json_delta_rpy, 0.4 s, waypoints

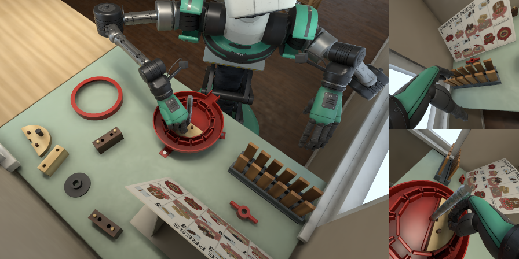R 511 -169 98, -2 4 -100, 67 74 1, 7, tips 15 35 124, 24 55 126, 6 59 125, -10 43 55, -22 42 51. L 531 202 240, 0 -1 -100, -100 10 0, 96, tips 15 12 123, 21 -106 124, 4 -106 125, -13 -107 122, -28 -104 102. Base. Camera 975 -90 895, -50 -3 -87, -16 99 6

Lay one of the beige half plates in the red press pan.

{"right": {"position": {"x": -1.7, "y": 0.9, "z": -4.2}, "grip": 0.00, "thumb": {"thumb_x": 0.2, "thumb_y": 13.7, "thumb_z": -4.8}, "index": {"index_x": -1.5, "index_y": -6.1, "index_z": -2.1}, "middle": {"middle_x": 0.5, "middle_y": -7.7, "middle_z": -3.1}, "ring": {"ring_x": -0.3, "ring_y": -0.5, "ring_z": 0.1}, "little": {"little_x": 0.4, "little_y": 0.0, "little_z": 0.0}}, "left": {"position": {"x": -0.2, "y": 0.3, "z": 0.4}}, "base": {"forward": -0.2, "left": 0.0, "turn_left": 0.0}}
